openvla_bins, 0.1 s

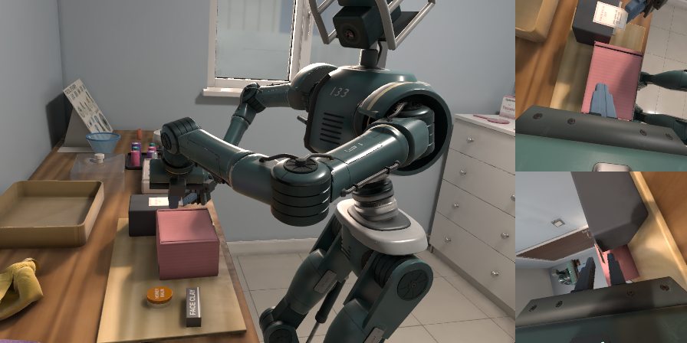R -213 74 1219, -38 34 -86, 6 94 34, 24. L -190 70 975, -21 66 72, 96 2 26, 0. Base. Camera 545, 7 -95 -31

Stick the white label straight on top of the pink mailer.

128 128 127 128 128 128 55 128 128 128 128 128 128 1 128 128 128
